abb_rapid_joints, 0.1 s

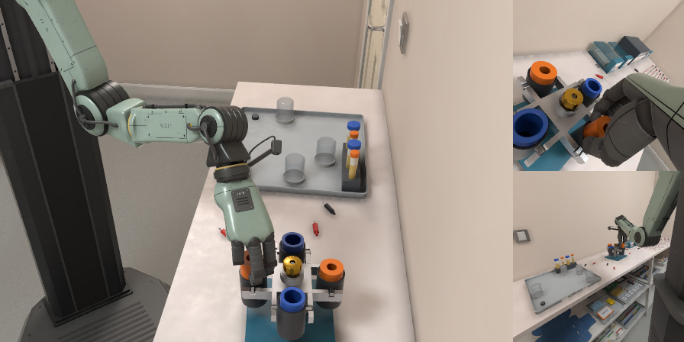R joints -21 22 88 -22 -77 36, 695 170 139, 3 0 -100, 96 -28 3, 28, tips 23 32 148, 30 76 148, 7 82 148, -13 51 68. Torso joints 816. Base. Camera 1317 -233 883, -68 44 -58, 54 84 0
MoveAbsJ [-20.8,21.7,87.6,-22.1,-77.4,35.9], vmax, fine, tool0;
g_MoveTo 27.8;
Set_thumb [23.4,31.9,147.8];
Set_index [30.2,75.9,147.7];
Set_middle [7.1,81.7,148.0];
Set_ring [-13.5,50.9,67.8];
Set_torso [816.3];
Set_base [0.0,0.0,0.0];

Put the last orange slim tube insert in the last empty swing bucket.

MoveAbsJ [-20.5,21.7,87.1,-21.7,-77.7,35.6], vmax, fine, tool0;
g_MoveTo 13.0;
Set_thumb [23.4,54.9,140.8];
Set_index [29.2,66.9,145.7];
Set_middle [7.1,70.7,145.0];
Set_base [-0.1,0.0,0.0];
